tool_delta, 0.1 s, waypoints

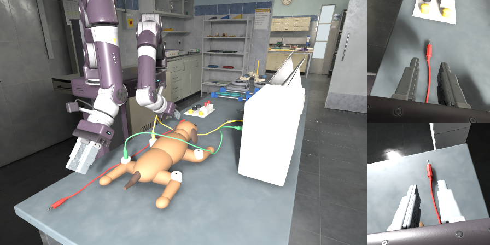R -278 323 510, -32 72 -62, -88 2 48, 30. L -43 338 954, 41 58 71, 87 0 -50, 30. Base. Camera 1257, 0 36 93, 100 0 0

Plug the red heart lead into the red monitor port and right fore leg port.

R501500505500503498500 L501500505501500500500 B500500500
